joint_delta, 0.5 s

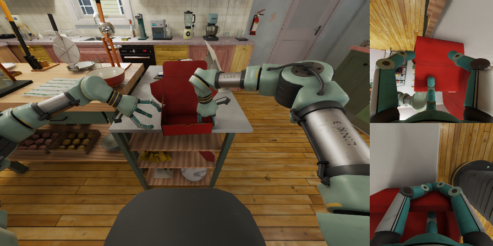R joints 105 15 -111 80 -116 109 53, 560 -128 864, 2 -28 -96, -89 44 -15, 3, tips 0 -5 144, 6 3 145, -15 10 145. L joints 84 53 -77 99 -84 68 68, 541 146 929, 17 -72 -67, 72 55 -42, 76, tips 0 47 147, 39 -23 147, -39 -23 146. Torso joints 243. Base. Head 0 42. Camera 109 1 1285, 74 0 -67, 0 -100 0

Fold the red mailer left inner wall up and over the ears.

R501485486490495512501525t499526479i472486477m534484476 L578356417373438632371502t500500500i500500500m497499501
